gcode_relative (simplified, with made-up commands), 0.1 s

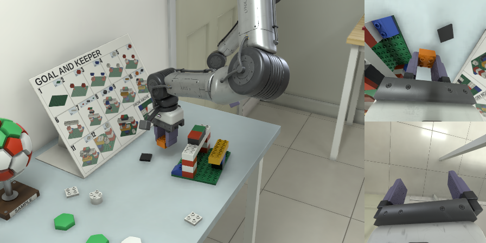R -101 -195 684, -37 36 -85, 37 90 22, 94. L 243 236 814, 0 0 -100, 61 -79 0, 31. Base. Camera 393 1302 1492, -16 -85 -50, -98 19 -1

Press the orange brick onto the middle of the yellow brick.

T2 G91 G1 X-4.1 Y2.3 Z17.0 A0.0 B0.0 C1.5 S0.1
